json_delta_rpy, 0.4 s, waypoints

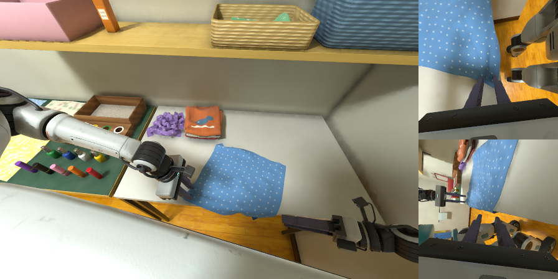R 279 -220 816, 3 87 -49, 3 -49 -87, 38. L 292 134 814, 4 -27 -96, -99 -14 0, 28. Base. Head 14 52. Camera 143 18 1360, 60 15 -79, 24 -97 0

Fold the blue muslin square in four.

{"right": {"position": {"x": 7.8, "y": -4.0, "z": 24.9}, "rotation": {"roll": -6.6, "pitch": -6.5, "yaw": 9.3}}, "left": {"position": {"x": -3.4, "y": 0.3, "z": 15.3}, "grip": 0.31}, "base": {"forward": 0.1, "left": 0.0, "turn_left": 0.0}}
